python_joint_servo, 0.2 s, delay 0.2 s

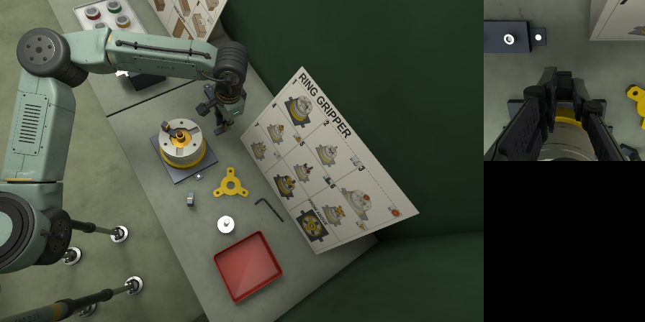R joints -66 108 84 96 -109 -94 -38, 719 137 84, 0 0 -100, 10 -99 0, 15. Torso joints 613. Base. Camera 537 -190 760, 24 27 -93, 90 -42 11
arm.servo_j([-1.154, 1.888, 1.470, 1.680, -1.900, -1.633, -0.658])
arm.gripper.move(0.015)
torso.move(0.613)
base.move(0.000, 0.000, 0.000)

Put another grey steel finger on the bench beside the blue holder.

arm.servo_j([-1.160, 1.853, 1.508, 1.715, -1.860, -1.587, -0.672])
arm.gripper.move(0.000)
